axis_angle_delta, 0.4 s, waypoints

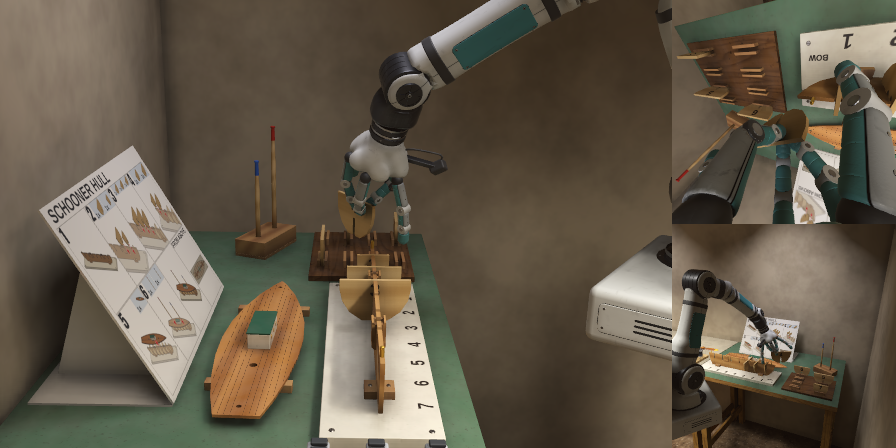R 581 171 170, 42 -19 -89, 37 93 -2, 2, tips 0 -10 146, 90 -29 145, 6 7 146, -6 7 147, -89 -29 145. Base. Camera -173 1214 517, 59 -76 -28, -79 -62 1

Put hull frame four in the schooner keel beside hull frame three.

position: -8.8 7.8 0.0; rotation: -0.03 0.01 1.00 28.7; gripper: 0.0; thumb: 0.0 1.6 -1.1; index: 0.0 0.0 0.0; middle: -1.0 -1.3 -1.1; ring: 1.0 -1.3 -1.1; little: 0.0 0.0 0.0
